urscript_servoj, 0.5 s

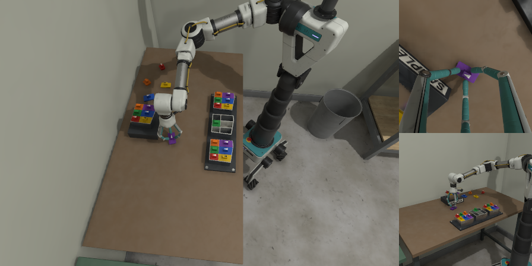R joints 74 36 -91 78 80 -78 -16, 659 -236 893, -1 1 -100, 51 86 0, 31, tips 0 -22 199, 19 11 199, -19 11 199. Torso joints 473. Base. Camera 944 307 1946, -34 -37 -86, -74 67 0
servoj([1.2932, 0.6197, -1.5832, 1.3527, 1.3900, -1.3551, -0.2831])
rq_move(209)
set_thumb([0.000, -0.022, 0.199])
set_index([0.019, 0.011, 0.199])
set_middle([-0.019, 0.011, 0.199])
set_torso([0.473])
set_base([0.000, 0.000, 0.0000])

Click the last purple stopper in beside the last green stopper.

servoj([1.2843, 0.6211, -1.5894, 1.3624, 1.3702, -1.3412, -0.2700])
rq_move(213)
set_thumb([0.000, -0.020, 0.199])
set_index([0.017, 0.010, 0.199])
set_middle([-0.017, 0.010, 0.199])
set_base([0.000, 0.000, -0.0002])
